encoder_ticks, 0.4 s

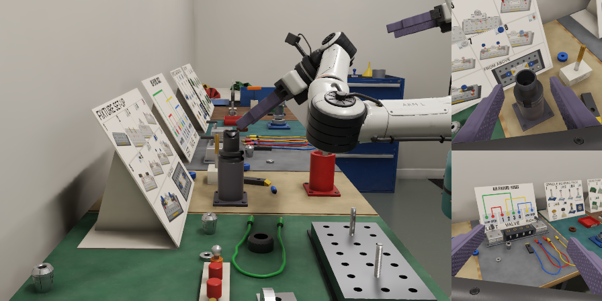R joints 87 110 -11 137 -75 78 46, 320 -356 423, 96 0 -29, -3 -100 -8, 128. L joints 87 39 -65 118 -133 100 72, 567 170 204, 77 8 -64, 10 -99 0, 71. Torso joints 291. Base. Camera 129 1167 380, 43 -87 -22, -89 -45 1
3033,3299,1918,3609,1198,2934,2575,128,3034,2491,1303,3393,537,3188,2862,71,291,0,0,2048

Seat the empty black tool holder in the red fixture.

3032,3299,1919,3609,1197,2934,2575,128,3028,2492,1299,3390,532,3182,2861,71,291,0,0,2048
